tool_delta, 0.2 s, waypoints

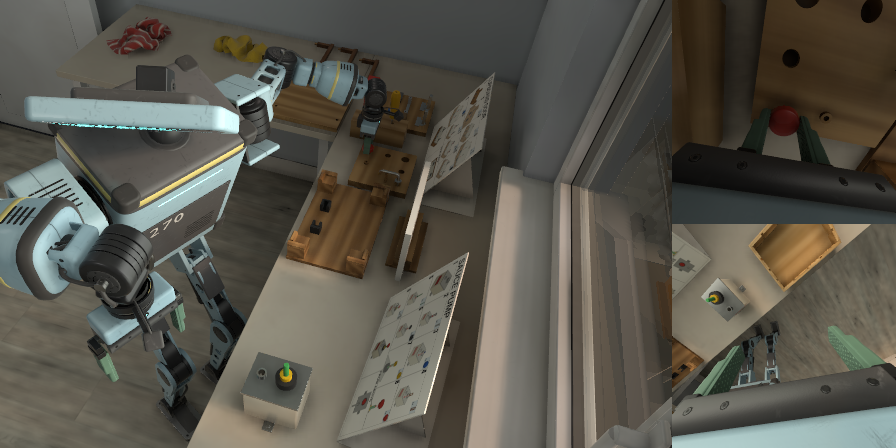R -238 779 459, 0 100 0, -67 0 -74, 110. L 191 1187 1490, 0 100 -1, -27 -1 -96, 36. Base. Camera 1234, 5 72 69, 100 -7 0

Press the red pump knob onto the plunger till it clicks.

R500500500 L500502494500500500465 B500500500
